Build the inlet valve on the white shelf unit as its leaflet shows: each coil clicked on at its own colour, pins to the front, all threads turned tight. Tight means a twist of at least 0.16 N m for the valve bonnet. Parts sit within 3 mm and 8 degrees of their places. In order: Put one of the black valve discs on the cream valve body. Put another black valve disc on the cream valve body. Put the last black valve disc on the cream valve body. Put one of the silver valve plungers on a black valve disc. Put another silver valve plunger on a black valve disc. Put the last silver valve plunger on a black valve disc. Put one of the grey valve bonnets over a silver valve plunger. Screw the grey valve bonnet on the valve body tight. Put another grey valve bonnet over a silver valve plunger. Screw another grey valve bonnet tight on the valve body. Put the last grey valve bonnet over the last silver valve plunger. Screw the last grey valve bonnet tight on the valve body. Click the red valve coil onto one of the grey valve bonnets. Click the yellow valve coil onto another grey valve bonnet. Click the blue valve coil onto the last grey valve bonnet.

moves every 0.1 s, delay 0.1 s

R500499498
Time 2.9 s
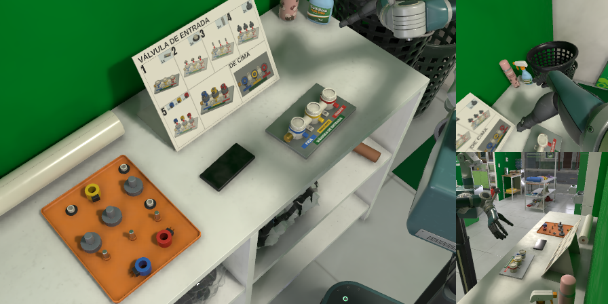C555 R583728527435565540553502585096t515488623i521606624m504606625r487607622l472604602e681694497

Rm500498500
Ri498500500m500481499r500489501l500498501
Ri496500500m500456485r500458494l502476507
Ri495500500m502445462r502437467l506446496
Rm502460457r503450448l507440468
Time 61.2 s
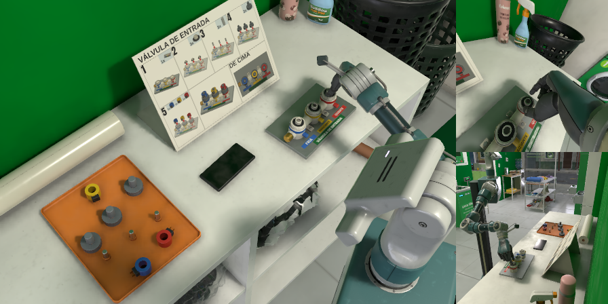C555 R579785514472594520545494589014t515525624i515566625m506544573r490540565l479539559e628761415

R479480482501494503500t500501500
R467490472501491504500e502504493
R460497466502489505500e501507490
R458502464501488506500e500509488
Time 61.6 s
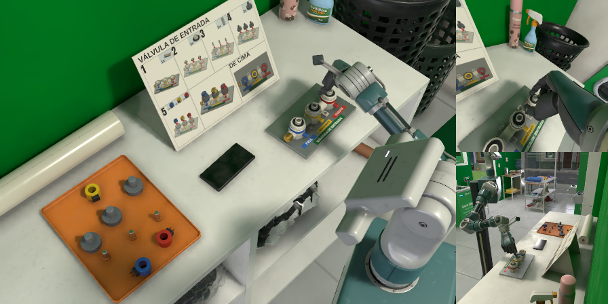C555 R567780504465592519534494594014t515527624i515567626m506544574r491540566l479539560e629762412

R458505464501488506500e498510489
R457504465501488506500e497509491
R457505465500488506500
R457504464500488506500
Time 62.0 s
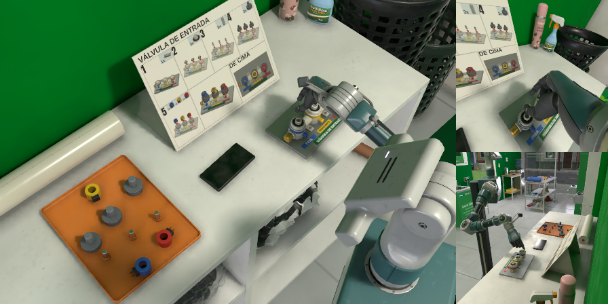C555 R549781490455588513519495598014t515526624i515567626m506544574r491540566l479539560e627766408

R457505464500488507500
R458504465500488507500e493507496
R458504465499487506500
R458504465499487506500
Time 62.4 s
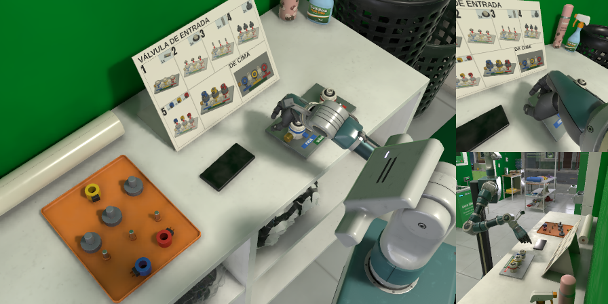C555 R531783475446584504502496600014t515526624i515567626m506544574r491540566l479539560e624770406

R457504465499488506500
R457504465499488506500
R457504465498488506500e486508502
R458505465498488506500e485507503
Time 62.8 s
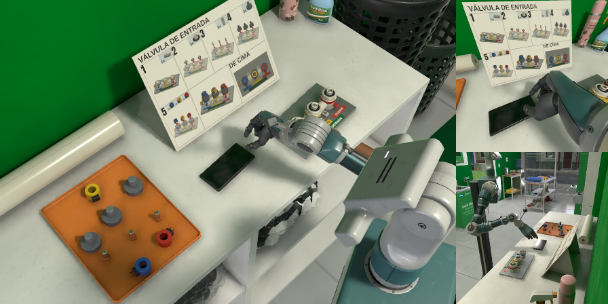C555 R513785460440579493485497599014t515526624i515567626m506544574r491540566l479539560e618774406

R458504465498488506500e482508503
R458504465498488506500e480509503
R457504465498488506500e478509503
R458505466498489505500e476509503
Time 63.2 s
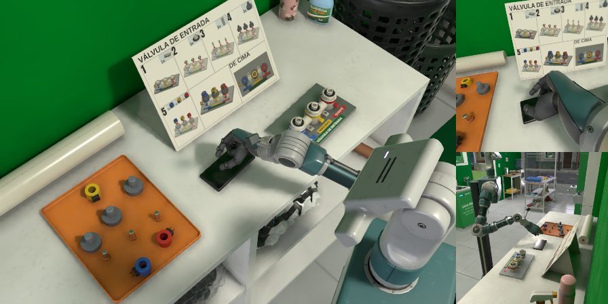C555 R495787445436574480469498595014t515526624i515567626m506544574r491540566l479539560e609778407

R459504467497489505500
R462504470497490505500
R466503472497491505500
R471502475498492504500
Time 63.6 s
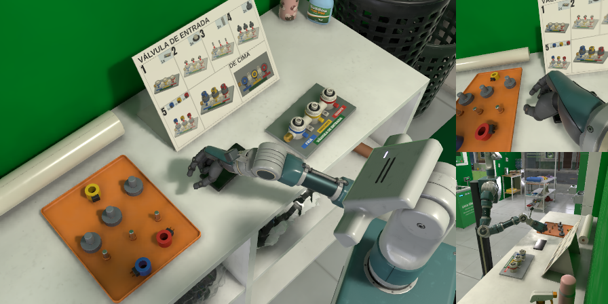C555 R479789432435568468455500589014t515526624i515567626m506544574r491540566l479539560e599782407

R475502478498493503500
R479502482498494503500
R483501485499495502500
R487501488499496501500
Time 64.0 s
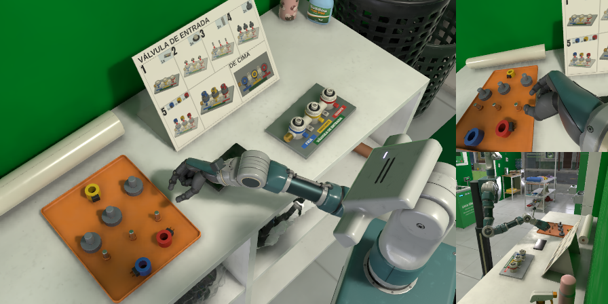C555 R469790425436565460447500585014t515526624i515567626m506544574r491540566l479539560e592784407

R491500491499497501500
R495500495
R498499497
hold
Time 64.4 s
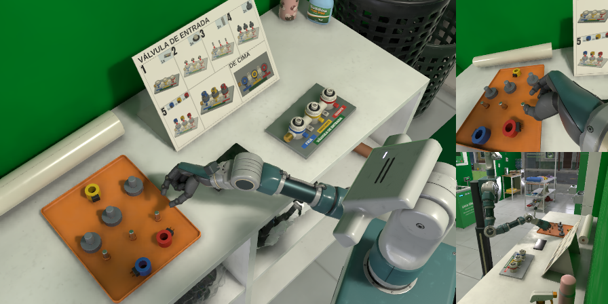C555 R466790422436564458445500584014t515526624i515567626m506544574r491540566l479539560e589784407

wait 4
R501500499
hold
hold
hold
R498503497
R495507495
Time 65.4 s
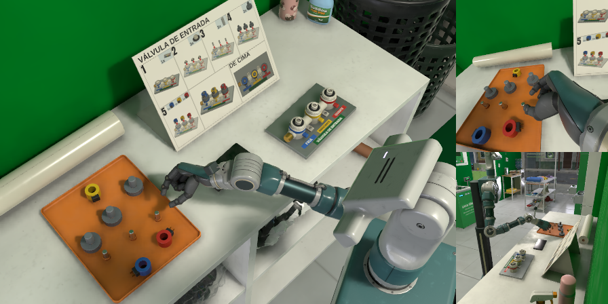C555 R466791422436564458445500584014t515526624i515567626m506544574r491540566l479539560e589784407

R491512492
R489515491
R489516492
R491515493
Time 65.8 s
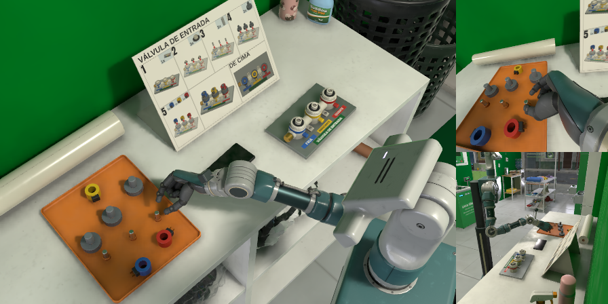C555 R462797419436564458445500583014t515526624i515567626m506544574r491540566l479539560e586786403

R493513494
R495511495
R497507497
R498505497
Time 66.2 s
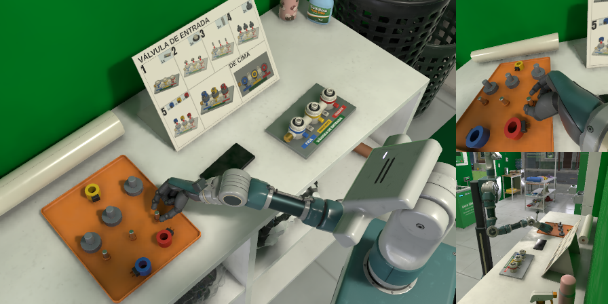C555 R460801418436564458445500583014t515526624i515567626m506544574r491540566l479539560e584787401

hold
hold
R501500499
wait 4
Rt500502500i500496500
R500499499t500504500i501494500
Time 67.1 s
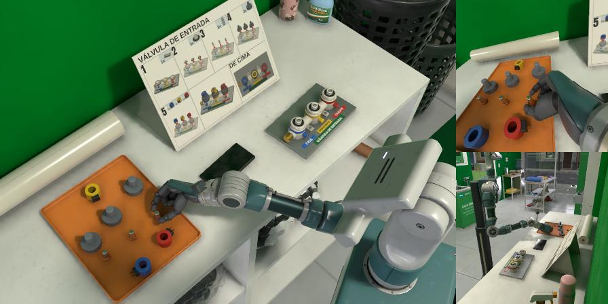C555 R459802418436564458445500584014t515526624i515566626m506544574r491540566l479539560e584787401

Rt500504500i501493500
Rt500504500i501493500
Rt500504500i500494500
R501499499t500504500i501493500
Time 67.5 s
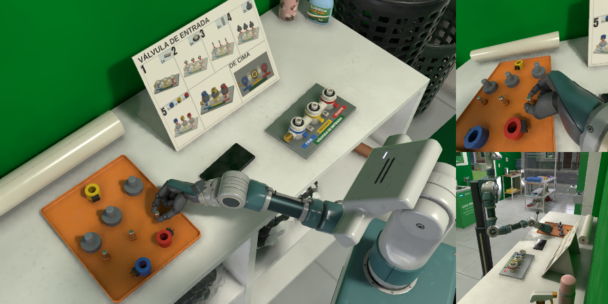C555 R459802418436564458445500584005t515531624i516558626m506544574r491540566l479539560e584787401

Rt499504500i500496500
Rt500503499i501494498
Rt501508497i502489495m500500498r499501498l500501498
Rt502515495i503486494m500500497r500500497l500500497
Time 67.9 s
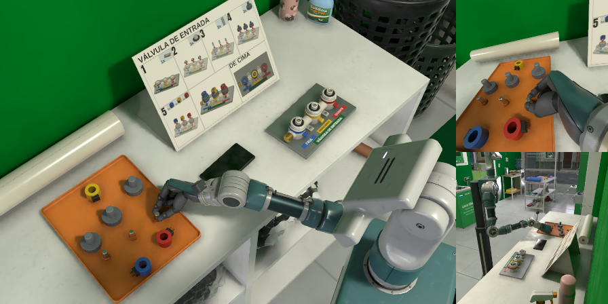C555 R459802418436564458445500584003t515532625i516554626m506544574r490540566l479539560e584787401

Ri502487494m500500497r500500497l501500497
R501495498t502516495i501485494m500500497r500500497l501500497
R501488499i501484494m500500497r500500497
R502479500i503484494m500500497r500500497l500500498
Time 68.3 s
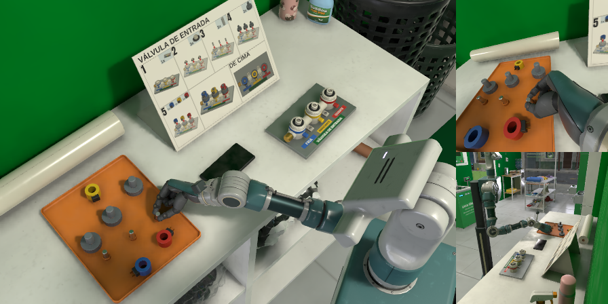C555 R459801418436564458445500584001t514533624i516555626m506544570r490540562l479539556e584787401

R506473503500501500500t503515496m500500497r500500497l500500498
R519475511500504500500e513495509
R531480520500506500500m500500497r500501498l500501498
R541486526500508500500
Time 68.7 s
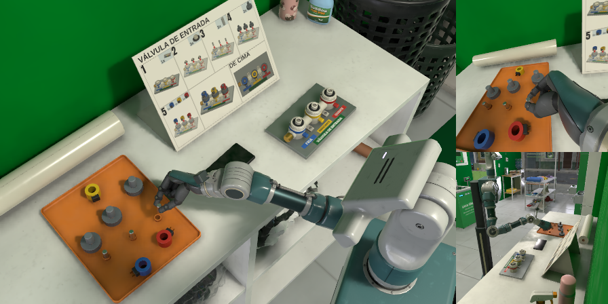C555 R464792421435564460448501586001t515534624i516555626m506544567r491540559l479539553e589785404

R544489528500509500500m500500497r499501498
R545492529500509500500
R545492529500509500500m500501498r500501499l500501499
R545493530500510500500
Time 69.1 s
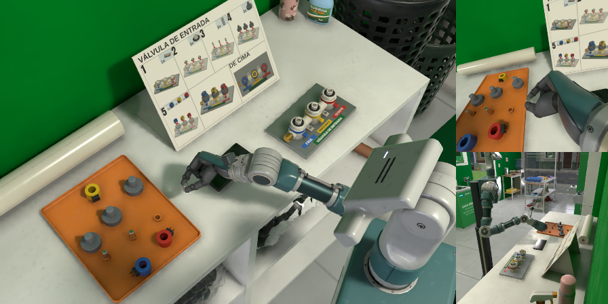C555 R482787434430564469459501591001t515534624i516555626m506544563r490541557l479540552e604782404

R546493530500510500500
R545492530501509500500t503515495r499502499l500501499
R545492529501509500500e534484496
R545492529500510500500e532484495
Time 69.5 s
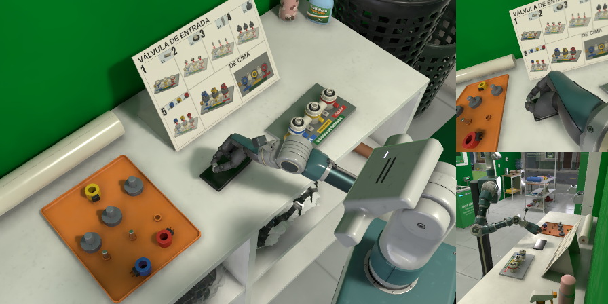C555 R501784448426564479472500596001t515534624i516555626m506545563r490543556l478542551e618776402

R545493530500510500500
R544492530500509500500
R544492530500509500500
R545492530500510500500
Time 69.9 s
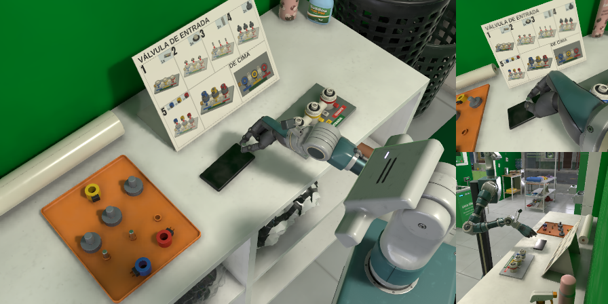C555 R519781461424564488485500599001t516534624i516555626m506545563r490543556l478542551e629770399

R545493530500510500500
R543493529500510500500
R540493527500509500500e515487496
R536494525500508500500e513487497
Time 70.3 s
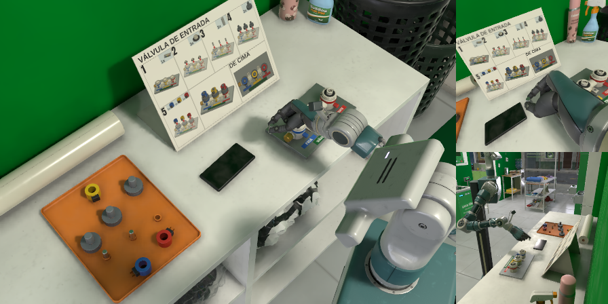C555 R538778474423564499499501600001t516534624i516555626m506545563r490543556l478542551e636765395

R532495523500507500500e510489498
R528499519500506500500e507493498
R523503515500505499500e505496498
R515509510501504499500e502500497
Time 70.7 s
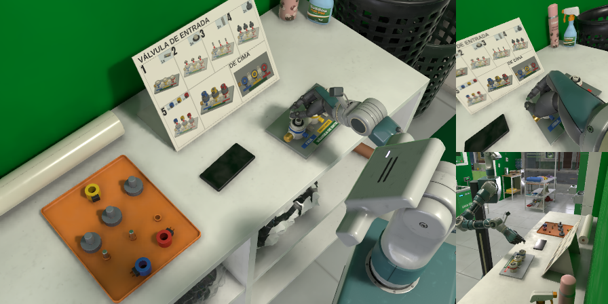C555 R551777484423564506508501600001t516534624i516555626m506545563r490543556l478542551e640762394

R507513505
R502513501500501500500
R500509500
R499505499
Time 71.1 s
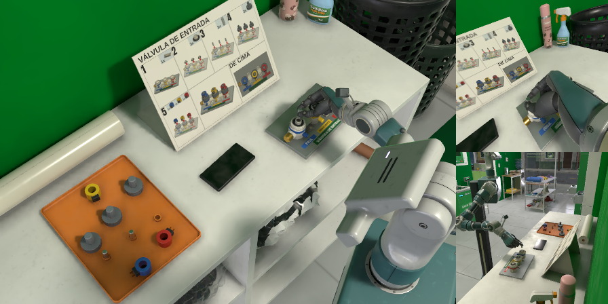C555 R554782486424564508511501599001t516534624i516555626m506545563r490543556l478542551e640763393

hold
hold
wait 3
R498499500
hold
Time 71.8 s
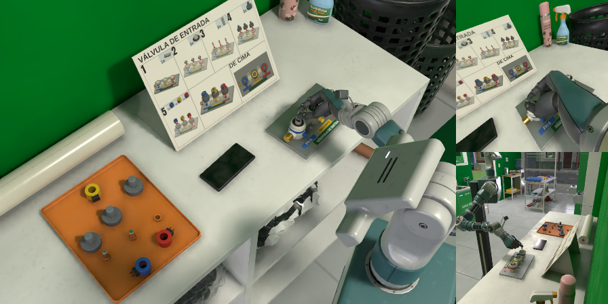C555 R554782486424564508511501599001t516534624i516555626m506545563r490543556l478542551e639763393

hold
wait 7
R500501500497500500500
R501503501495500500500
R501504502495500500500
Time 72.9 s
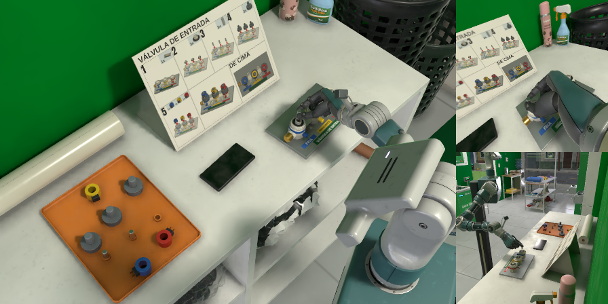C555 R554783487424564507511503599001t516534624i516555626m506545563r490543556l478542551e639762394

R500505501
R499504499
R499503498
R500502499
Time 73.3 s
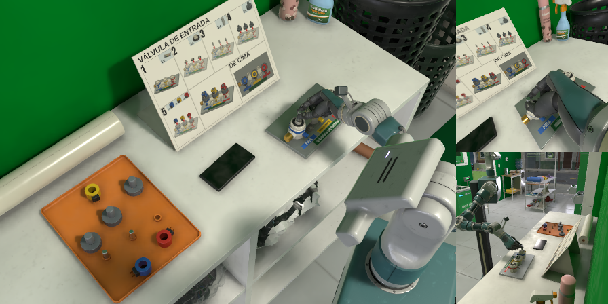C555 R554785487424564505511506599001t516534624i516555626m506545563r490543556l478542551e639762395

R500502499
R499503499
R499503499
R499503499
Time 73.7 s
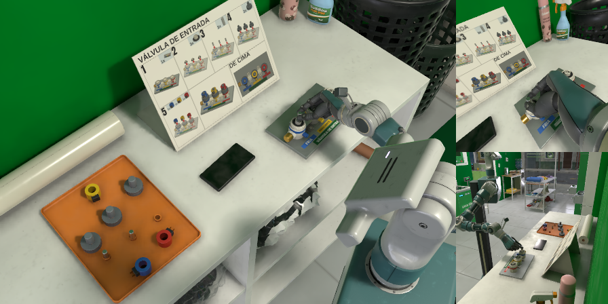C555 R554786487424564505511506599001t516534624i516555626m506545563r490543556l478542551e639763395

R499503499
hold
R499501499
hold
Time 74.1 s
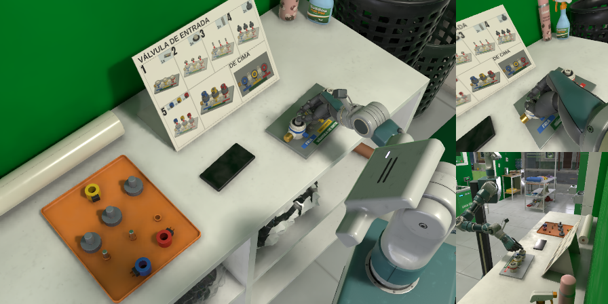C555 R554787487424565505511506599001t516534624i516555626m506545563r490543556l478542551e639763394

hold
Rt501513496i502486495
Rt501506498i501494498
Rt500499500i501500500
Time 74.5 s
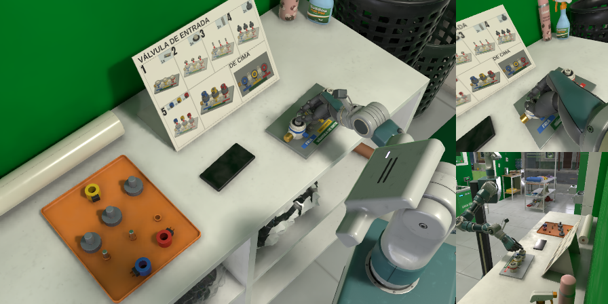C555 R554787487424564505511506599002t516534624i516555626m506545563r490543556l478542551e639763394

Rt500499500i500501500
Rt500498500i500501500
Rt500498500i499502500
Rt500496500i499504500
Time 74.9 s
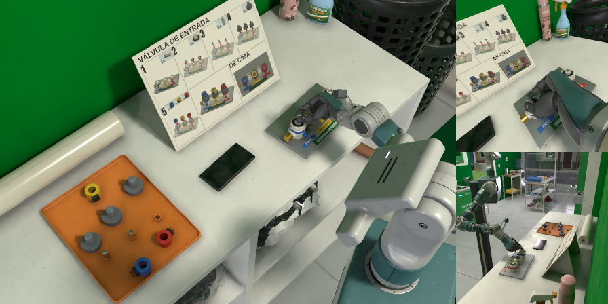C555 R554787487424565505511506599005t516531624i516557626m506545563r490543556l478542551e639763394

Rt500494500i499509499m500499505r500498504l500498504
Rt499497500i499507499m500499504r500499504l500499503
Rt499500500m500499507r500498507l501498506
Rr500499504l501500503
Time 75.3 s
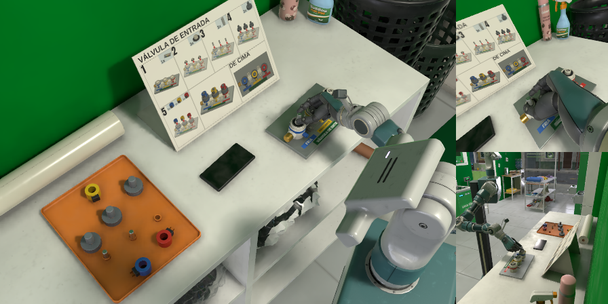C555 R554787487424565505511506599013t515527624i515565625m506544567r490541560l478540555e639763394

R499496499t500501500i500501500m500501504r500500503l500500503
R499491499m500500502r500500502l500500502
R498482498t500499500i500501500m500500502r500500502
R496474496500500499500m500500502r500500502
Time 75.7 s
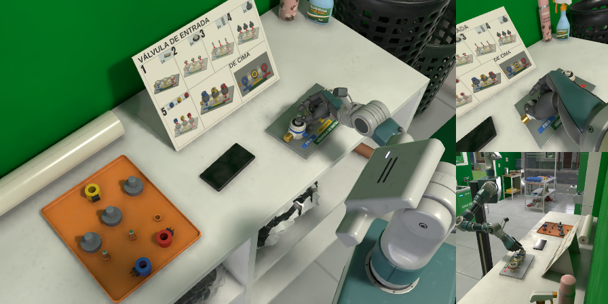C555 R554784487424564505511507599012t515528624i515566625m506544572r490541564l478540558e639762395

R485475487500499498500m500500502r500500502l501500501
R471484477500497498500m500500502
R460494469501496498500r500499501
R456501465501496497500l500499501e486512505
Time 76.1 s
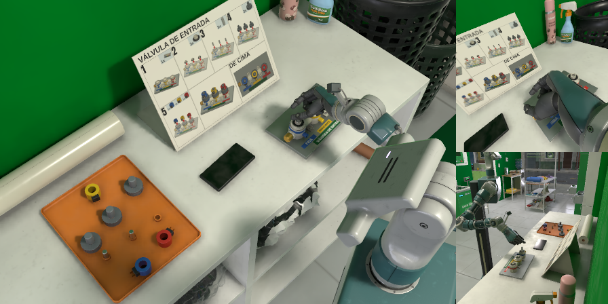C555 R544776479425566503509506599013t515527624i515567626m507544574r490541566l479540559e637764397

R455505463500496497500
R455505463500496497500
R455505464500496497500
R454505464501495497500
